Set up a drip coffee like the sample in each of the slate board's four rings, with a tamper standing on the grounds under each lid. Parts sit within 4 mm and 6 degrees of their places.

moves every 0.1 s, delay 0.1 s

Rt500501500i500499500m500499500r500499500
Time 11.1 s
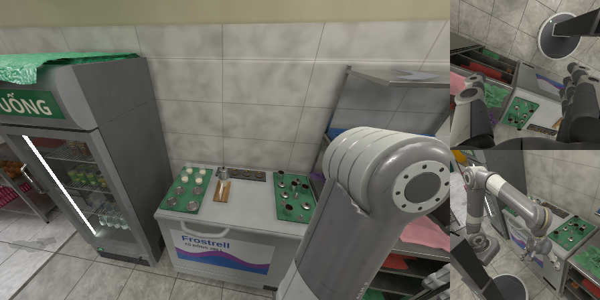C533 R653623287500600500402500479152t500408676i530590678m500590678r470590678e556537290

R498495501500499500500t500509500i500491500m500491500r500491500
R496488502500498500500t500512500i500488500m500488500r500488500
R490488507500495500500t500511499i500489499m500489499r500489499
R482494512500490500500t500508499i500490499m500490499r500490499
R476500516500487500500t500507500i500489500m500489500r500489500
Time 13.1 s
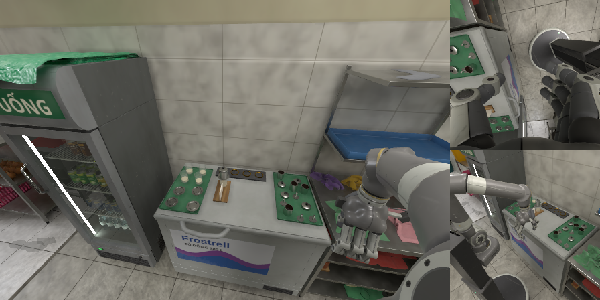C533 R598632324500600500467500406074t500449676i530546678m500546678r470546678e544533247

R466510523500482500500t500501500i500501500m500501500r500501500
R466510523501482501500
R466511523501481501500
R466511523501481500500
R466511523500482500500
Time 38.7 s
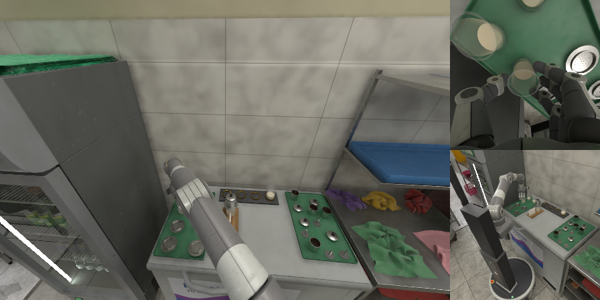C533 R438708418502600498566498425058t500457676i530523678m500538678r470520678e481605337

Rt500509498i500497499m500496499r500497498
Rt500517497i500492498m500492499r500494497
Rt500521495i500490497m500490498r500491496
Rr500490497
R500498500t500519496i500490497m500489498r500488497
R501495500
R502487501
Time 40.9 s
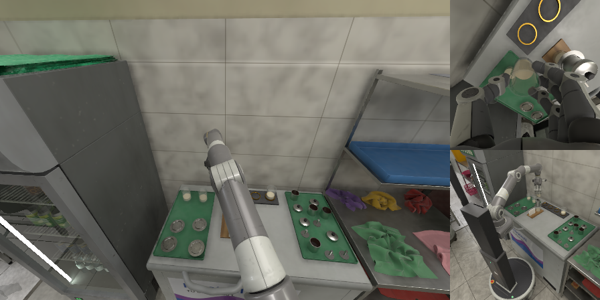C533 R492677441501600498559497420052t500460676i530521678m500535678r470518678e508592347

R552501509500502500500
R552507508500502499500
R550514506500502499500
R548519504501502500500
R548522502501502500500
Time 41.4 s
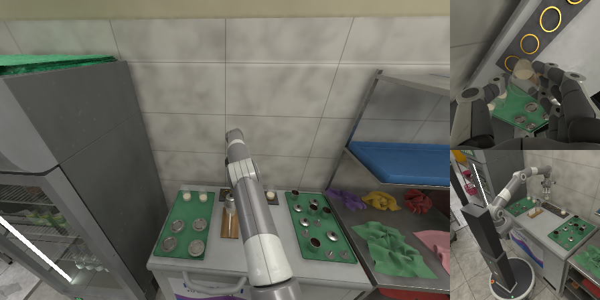C533 R521680446502600497556497417052t500460676i530521678m500535678r470518678e521594351

R548523501500502500500
R547524500500502500500
R546523500501502500500
R540520498500502500500e523509503
R531514498500502499500
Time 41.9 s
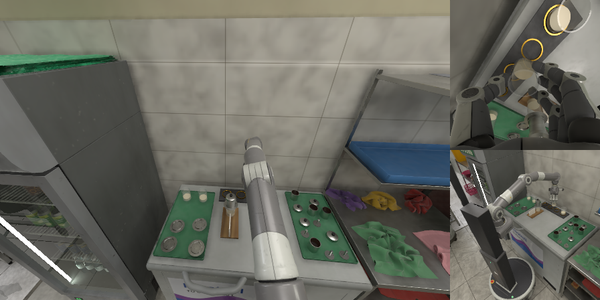C533 R547693447501600498553498415052t500460676i530521678m500535678r470518678e534599354

R518509499
R506503499
R501499500
hold
hold
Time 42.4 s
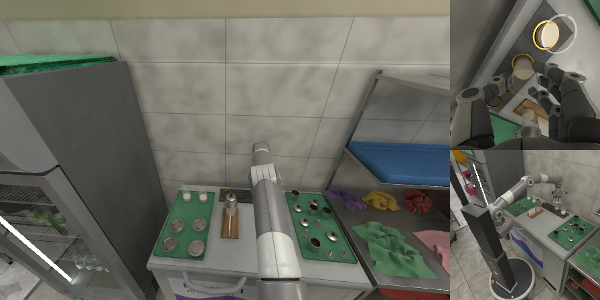C533 R556698447502600498552497414052t500460676i530521678m500535678r470518678e539602355

hold
hold
R499499499
hold
hold
R498500500
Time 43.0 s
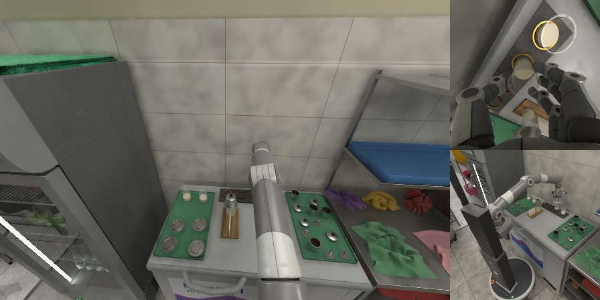C533 R556698447502600498552497414052t500460676i530521678m500535678r470518678e539601355

hold
R499501500
R500508500
R499516501501500500500
R499517501
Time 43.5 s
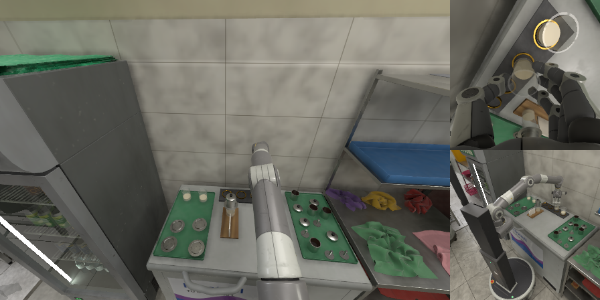C533 R556700447502600498552497414052t500460676i530521678m500535678r470518678e538602355

R499512500
R500505500
hold
R500500500
hold
Rt500514497i500493498m500492498r500492497
Rt500505499i500498499m500497499r500497499
Rt500499500i500501500m500501500r500501500
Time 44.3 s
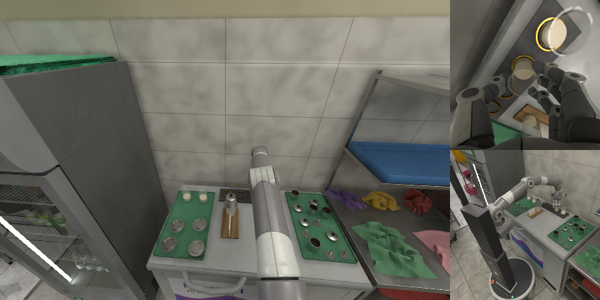C533 R555705447502600499552498414054t500459676i530522678m500536678r470519678e538605356

Rt500498500i500502500m500502500r500502500
Rt500497500i500503500m500503500r500503500
Rt500496500i500504500m500504500r500504500
Rt500488500i500523500m500512500r500517500
R501500500i500528499m500510500r500524499
Rt500494500i500520500m500505500r500522500
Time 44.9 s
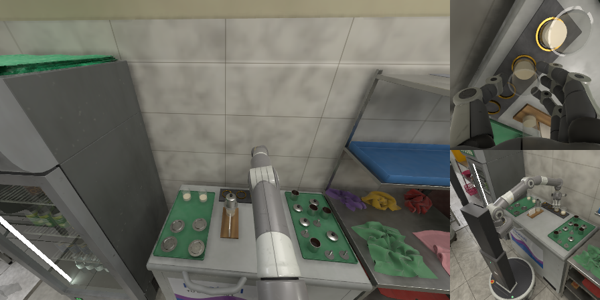C533 R555705447502600499552498414069t500452676i530534678m500544678r470529679e538605356

Rt500501500i500507500
R500498500t500504500
R499488499i500498500
R497477499t500502500
R489471499500499499500
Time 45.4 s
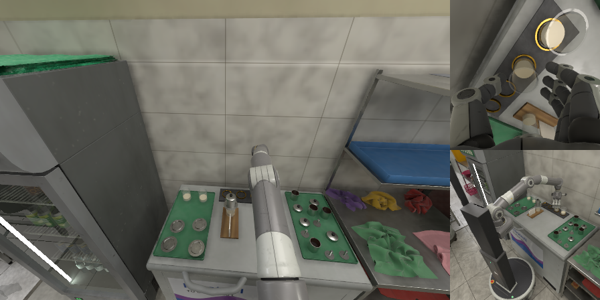C533 R555702447502600499552498414073t500451676i530547678m500547678r470546678e538603355

R479471499500497499500
R465473498500496499500
R455475497500495499500
R450477496500494499500
R449478497500494499500
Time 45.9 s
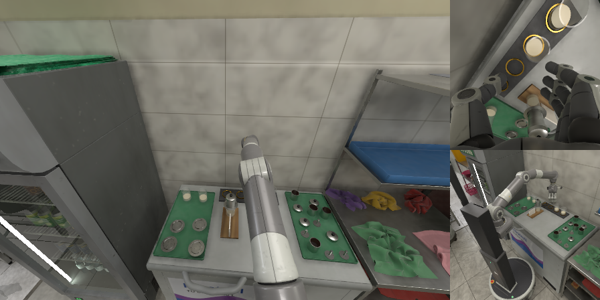C533 R538687446504600500558498418072t500451676i530547678m500547678r470546678e529593351

R449479497500494500500
R449479497500494500500
R448485496500494499500
R445493496500494499500
R446504497501494499500
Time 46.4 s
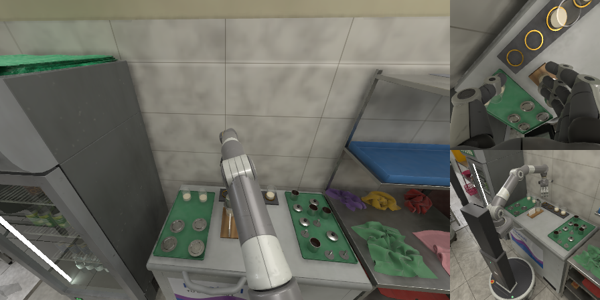C533 R509677444505600501567498426072t500451676i530547678m500547678r470546678e515588347

R448514497501494500500
R451523497500495500500
R453527497500495500500
R453529497501495500500
R455528497501495500500
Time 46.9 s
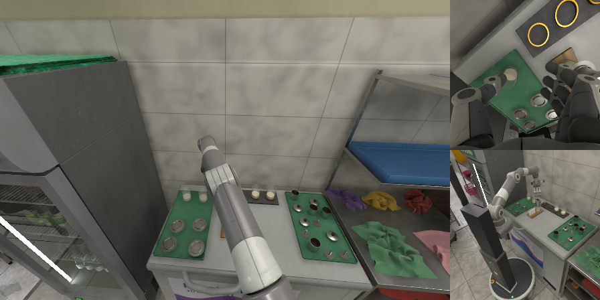C533 R481687442506600502574497433072t500451676i530547678m500547678r470546678e502597346

R465523497501496500500
R475516498501497500500
R488507500
hold
hold
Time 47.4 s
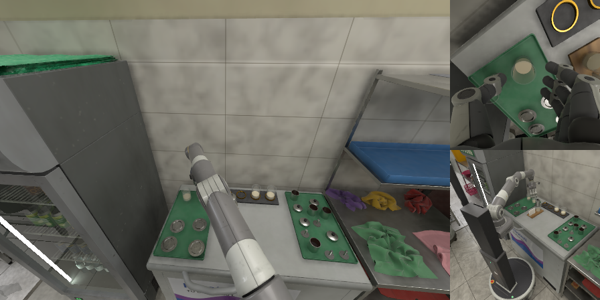C533 R467696441507600504578497437072t500451676i530547678m500546678r470546678e495609347

R500500500
R500502500
R500512500
R501522500
R501526500
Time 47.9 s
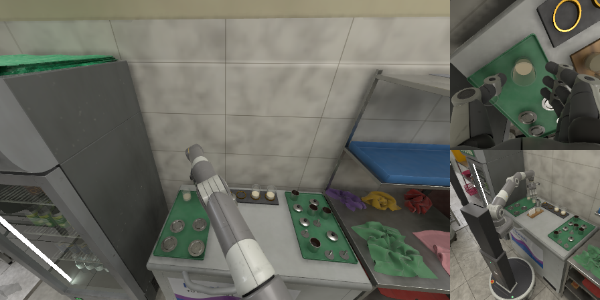C533 R467700441506600504578497437072t500451676i530547678m500546678r470546678e495610347

R501523501
R501513500
hold
R500500500
hold
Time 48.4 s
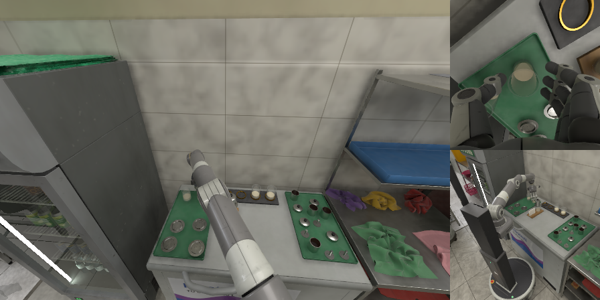C533 R467708441506600504578497437072t500451676i530547678m500546678r470546678e495615348

Rt500504500i500496500m500496500r500496500
Rt500505500i500495500m500495500r500495500
Rt500505500i500495500m500495500
Rt500505500i500495500m500495500r500495499
Rt500505500i500495500m500495500r500494500
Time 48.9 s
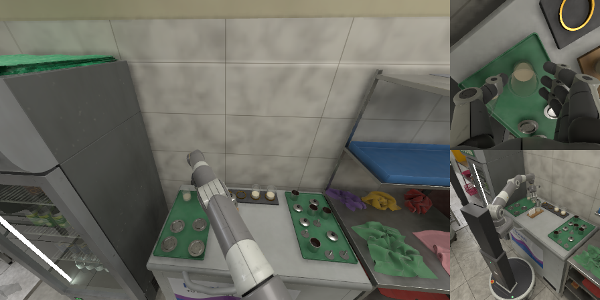C533 R467708441506600504578497437064t500455676i530542678m500542678r470542678e495615348

Rt500505500i500495500m500495500
Rt500505500i500495500m500495500r500495500
Rt500499500i500495500m500495500r500495500
Ri500495500m500500501r500495500
Ri500495500m500501500r500495500
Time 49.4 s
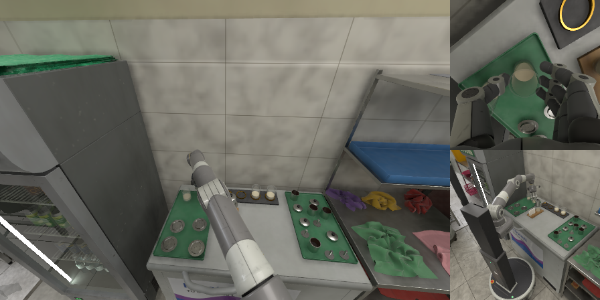C533 R467708441506600504578497437056t500458676i530535678m500537678r470535678e495615348

Ri500495500m500501500r500495500
R499500499i500495500r500495500
Ri500495500r500495500
R500499500i500495500r500495500
Ri500495500r500495500
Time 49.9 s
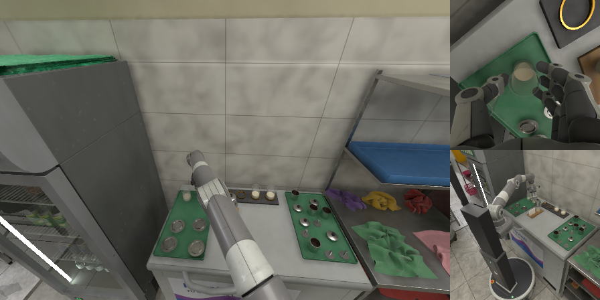C533 R467708441506600504578497437058t500457676i530528678m500538678r470527678e495615348

Ri500495500r500495500
Ri500495500r500495500
Ri500495500r500495500
Ri500495500r500495500
Ri500501500r500495500
Rt500504499i500499499m500497499r500498499
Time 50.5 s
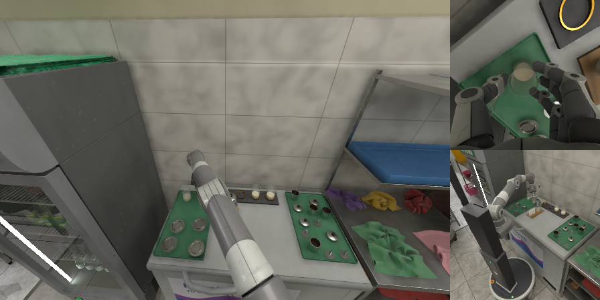C533 R467708441506600504578497437058t500456676i530521678m500538678r470520678e495615348

Rt500512498i500495498m500493499r500496498
Rt500520496i500491497m500490498r500493497
Rt500520495i500490497m500491498r500491496
Rt500520496i500489497m500490498r500490497
R502500500m500489498
Rr500490497
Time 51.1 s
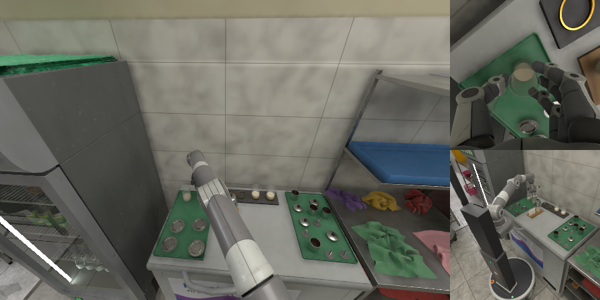C533 R467708441506600504578497437052t500460675i530521678m500535678r470519678e495615348

hold
hold
R501497501
R502492501
R505483500
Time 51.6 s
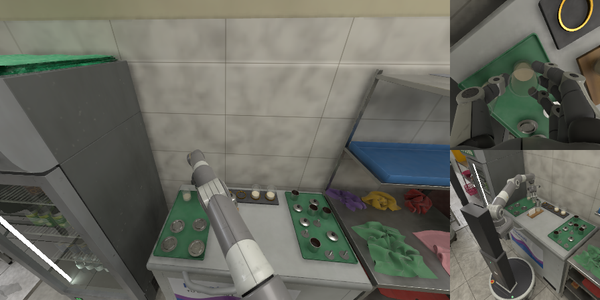C533 R468707441507600504578497437052t500460676i530521678m500535678r470518678e495614348

R510474500500501500500
R522469502500504500500e512474500
R534468504500506500500
R542469506500506500500
R544470505500507500500
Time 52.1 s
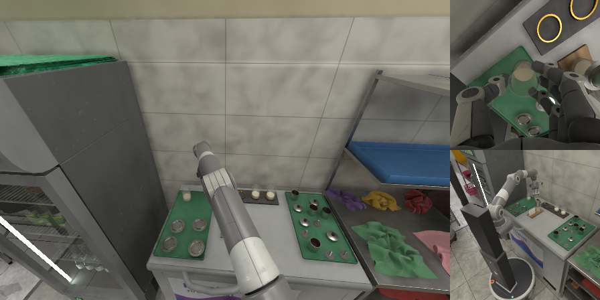C533 R479693442506600504574498432052t500460676i530521678m500535678r470518678e500602347

R545471505499507500500
R547473506499507500500
R549482506500508500500
R550492506500508499500
R548508505499507499500
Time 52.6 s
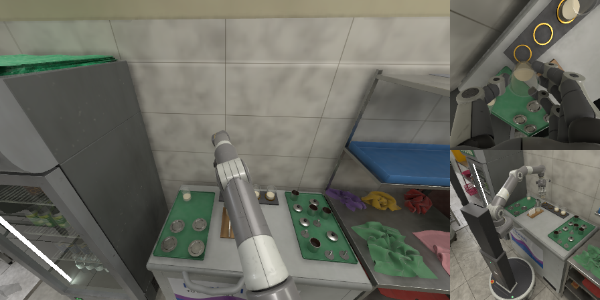C533 R506680446507600503563498423052t500460676i530521678m500535678r470518678e511592347

R544523505500507500500
R540533505500506500500
R535534504500505500500
R527529503500504500500
R519520503501503499500
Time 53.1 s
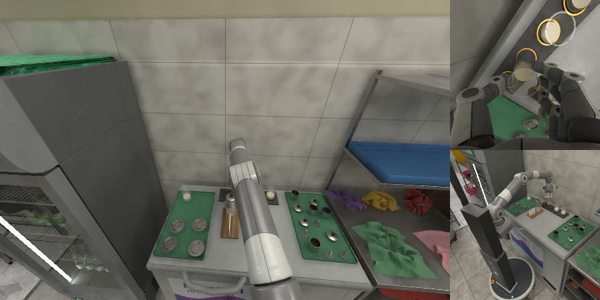C533 R528694449507600501554497416052t500460676i530521678m500535678r470518678e521598352

R509509501501502499500
R503502500
hold
hold
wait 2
R499499499
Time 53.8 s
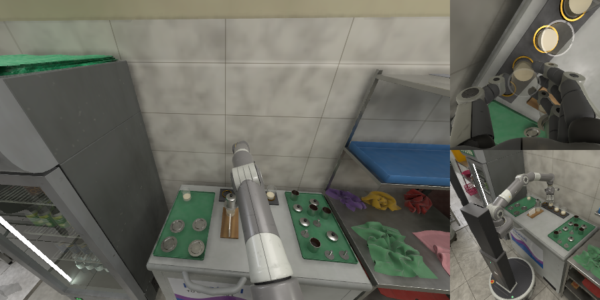C533 R532698449508600502552497415052t500460676i530521678m500535678r470518678e523601353

R498499499
hold
R499500500
hold
hold
